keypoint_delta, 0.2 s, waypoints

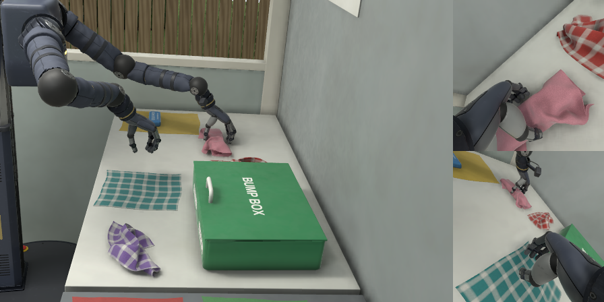R -220 724 1670, 0 100 0, 87 0 50, 29, tips 15 25 124, 21 69 126, 4 69 125, -13 69 121, -27 71 109. L 30 808 2007, -8 100 -1, -99 -8 -8, 78, tips 15 -1 124, 21 -94 125, 4 -94 125, -12 -90 122, -28 -91 109. Base. Camera 832, 3 39 92, 100 -8 0

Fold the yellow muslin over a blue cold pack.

R500500500503500502495500498t500500500i500500499m500500500r500500500l500500500 L498499499t500500500i500501500m500501501r499496499l500496498 B500500500
